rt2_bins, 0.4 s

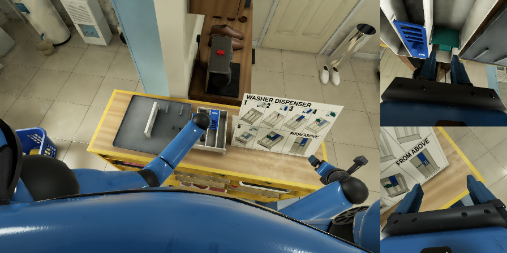R 358 -498 190, 56 -28 -78, -46 -89 -2, 94. L 568 16 88, 58 -1 -81, 1 100 -1, 33. Base. Head 9 63. Camera 93 9 907, 45 7 -89, 15 -99 0

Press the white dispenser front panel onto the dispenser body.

0 128 128 128 128 128 128 0 113 184 139 131 150 128 158 128 128 128 128 128
